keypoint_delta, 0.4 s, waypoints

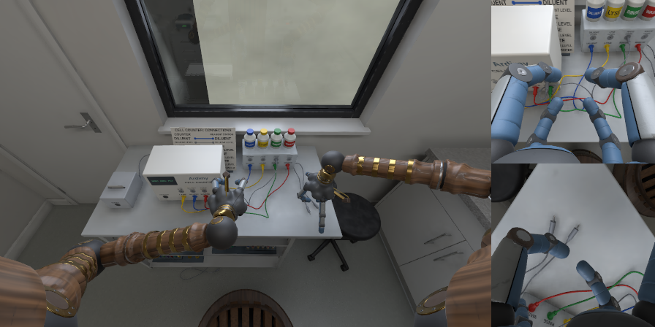R 314 821 453, 0 100 0, -100 0 1, 23, tips 0 -21 163, 146 0 157, 0 21 163, -146 0 158. L -60 662 417, 0 57 82, 71 -58 40, 56, tips 0 38 179, 38 0 179, 0 -38 179, -38 0 179. Base. Head 0 50. Camera 1746, 0 77 64, 100 0 0

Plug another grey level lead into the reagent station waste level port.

R501589478494500509504500495t500501500i500500501m500500500r500500500 L501500501503498502497503498t500501500i500500500m500500500r500500500 B500500500
